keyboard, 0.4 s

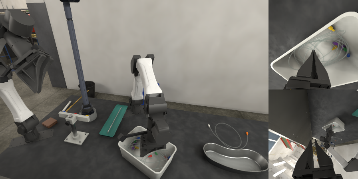R -317 226 407, 61 65 -45, 6 53 85, 11. L 33 552 411, -2 99 -10, -7 10 99, 1. Camera 602, 0 49 87, 100 0 0

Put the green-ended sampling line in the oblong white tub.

L> a15 f5 w10 e15 l1 x1
